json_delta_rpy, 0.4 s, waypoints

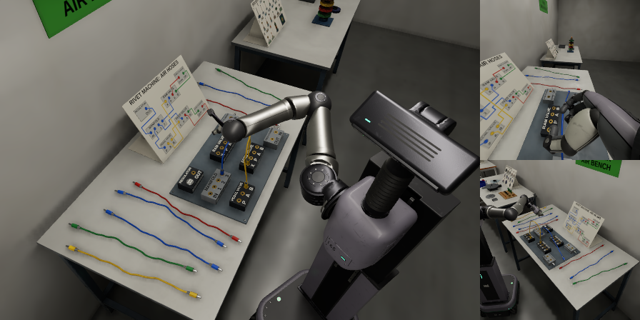R 138 -583 279, 29 -64 -72, -95 -28 -13, 15, tips 14 20 90, 14 59 91, 5 36 62, -8 34 55. Base. Camera 606 153 1118, -40 -51 -76, -81 58 4

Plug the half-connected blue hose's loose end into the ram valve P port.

{"arm": {"position": {"x": -1.6, "y": 1.2, "z": 0.0}, "rotation": {"roll": -0.4, "pitch": 0.8, "yaw": -0.2}, "grip": 0.20, "thumb": {"thumb_x": 0.2, "thumb_y": -0.6, "thumb_z": -0.1}, "index": {"index_x": -0.2, "index_y": 0.7, "index_z": -0.1}, "middle": {"middle_x": 0.0, "middle_y": 0.0, "middle_z": 0.1}, "ring": {"ring_x": -0.5, "ring_y": 0.3, "ring_z": -0.6}}, "base": {"forward": 3.1, "left": -4.2, "turn_left": -0.8}}
